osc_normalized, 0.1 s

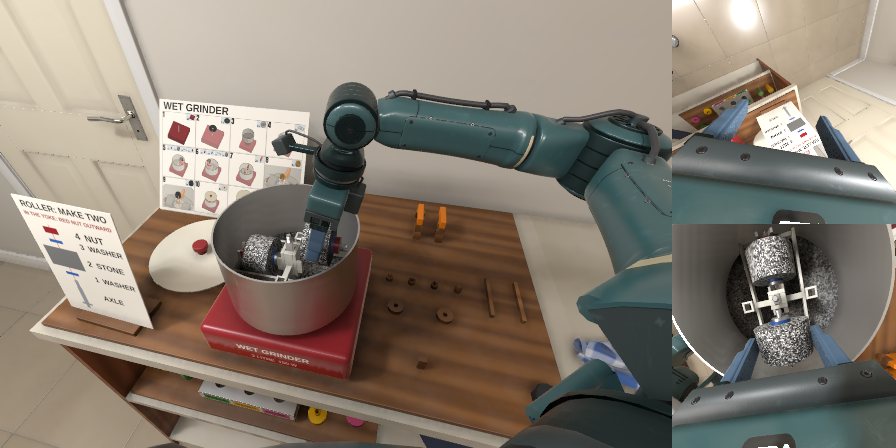R 451 -187 1075, 14 16 -98, 77 -63 1, 73. L 409 342 1216, 43 11 -90, 85 30 44, 96. Base. Camera 105 -38 1432, 67 -34 -66, -46 -89 0

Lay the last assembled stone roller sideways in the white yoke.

[0.000, -0.002, -0.018, 0.000, 0.000, 0.000, -0.15, 0.000, 0.000, 0.000, 0.000, 0.000, 0.000, -0.74, 0.000, 0.000, 0.000]
